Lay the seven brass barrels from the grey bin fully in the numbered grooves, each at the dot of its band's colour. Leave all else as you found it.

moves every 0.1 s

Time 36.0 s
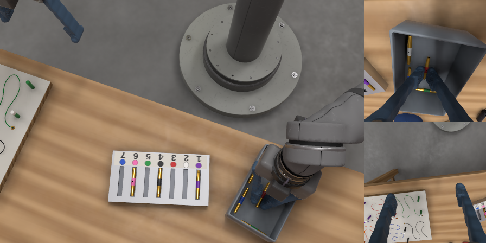C573 R436664347500600500595500470124e422617428 L540702271487597478586500449005e615650335

L501460503500498500500
L496448504500496501500
L479454505500492501500
L459467505500488501500
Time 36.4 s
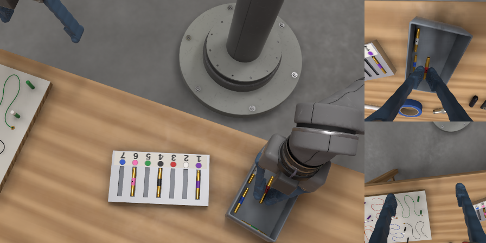C573 R436664347500600500595500470124e422617428 L539689272487596477588500452005e615646333

L442483506500486500500
L434493506499484500508
L431497506499483501500
L440499505499485501500
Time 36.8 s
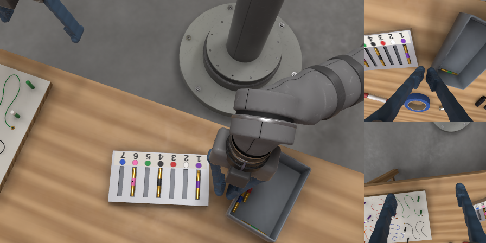C573 R436664347500600500595500470124e422617428 L518685274491596475595501469006e596640333

L461499503
L481500501
hold
hold
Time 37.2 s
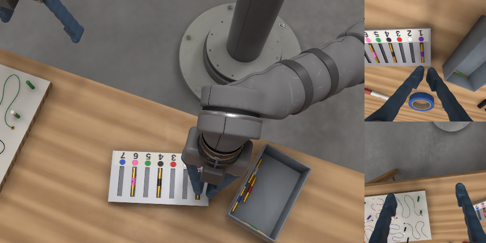C573 R436664347500600500595500470124e422617428 L511685275492596474597501475006e586636335

hold
hold
L510500501505504502494
L520500501510508504500
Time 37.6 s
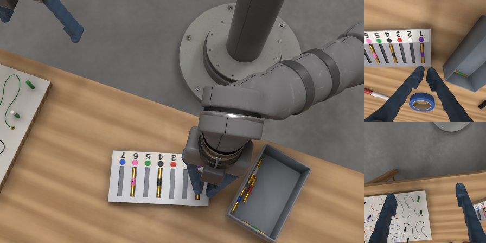C573 R436664347500600500595500470124e422617428 L512685275491597476596502473006e586637335

L534500501514511506500
L542501501516512507500
L547501502516512507500
L548501502516513507500
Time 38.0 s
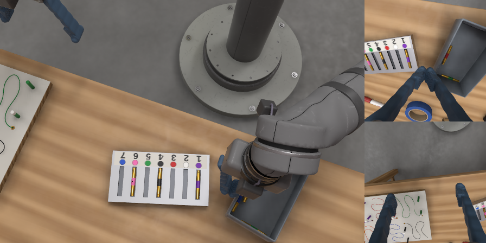C573 R436664347500600500595500470124e422617428 L524685275482598493592514463000e597639332

L545501502517513506500
L538500502516512506500
L525500501512509504500
hold
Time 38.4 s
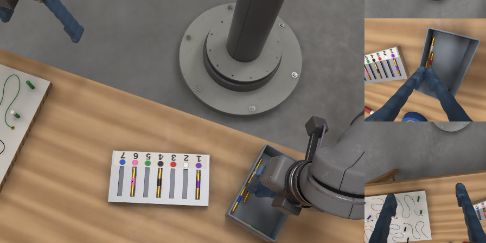C573 R436664347500600500595500470124e422617428 L535685276476597511585526455000e605639330

hold
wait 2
L501500500
hold
hold
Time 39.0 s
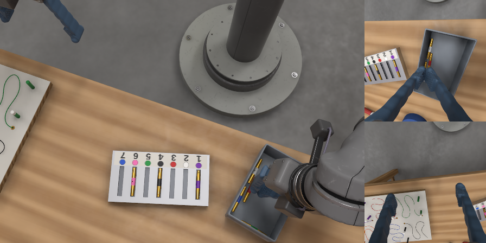C573 R436664347500600500595500470124e422617428 L536685276476596513585527454000e605638330

hold
hold
L500512500
L500524501500499501500
L500535501
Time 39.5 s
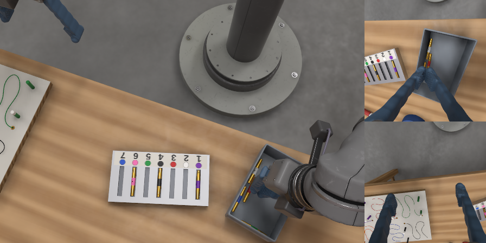C573 R436664347500600500595500470124e422617428 L536688276476596513585527455000e605639330

L500538500
L500534500500500500500
L500527500
L500520500
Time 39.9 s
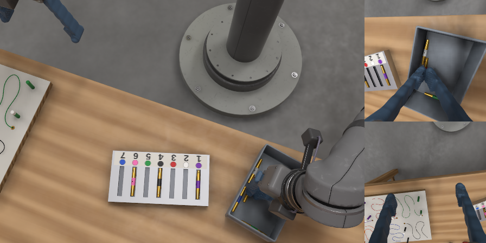C573 R436664347500600500595500470124e422617428 L536699276476596513585527455000e604643332

L500515500
hold
L502504499499500499500
L513503493496500493500
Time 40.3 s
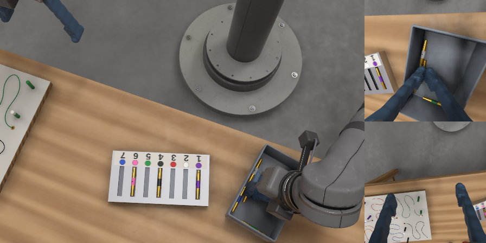C573 R436664347500600500595500470124e422617428 L536702276476596513585527455000e604644333

L524499487493500486500
L521483486490500481500
L510465489489500480500
L501463493492500484500
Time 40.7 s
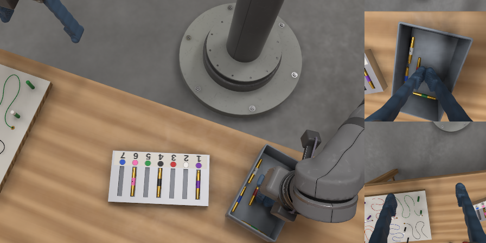C573 R436664347500600500595500470124e422617428 L542698272491600504588510453000e603641332

L498475497495500490500
L500490498
hold
hold
